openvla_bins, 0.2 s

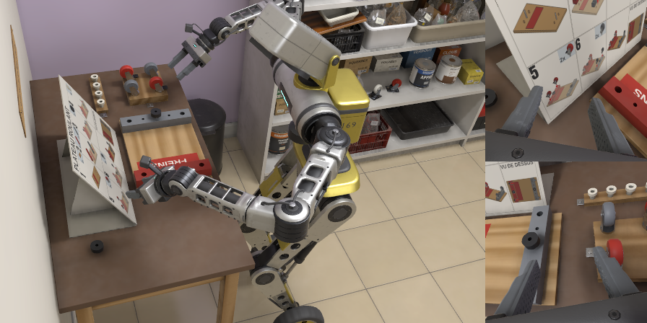R -229 -314 2003, -74 66 12, -48 -64 60, 62. L -287 72 1602, -68 11 73, 58 -54 61, 55. Base. Camera 2169, 8 -71 -70

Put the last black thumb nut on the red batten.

128 128 128 128 128 128 145 114 157 118 129 107 108 127 128 128 128
